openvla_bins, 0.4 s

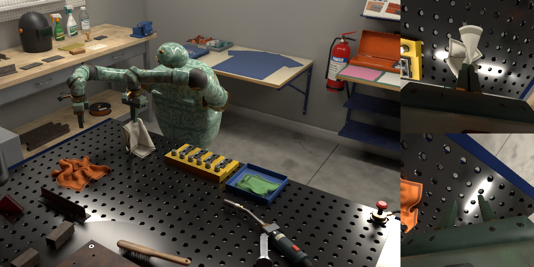R -580 -50 2038, -1 88 47, -18 -47 86, 44. L -309 -65 1953, -5 91 41, -83 -27 49, 2. Base. Camera 1026, 1 -88 -47

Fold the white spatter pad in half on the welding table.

128 128 128 128 128 128 103 128 128 128 128 128 128 0 128 128 128
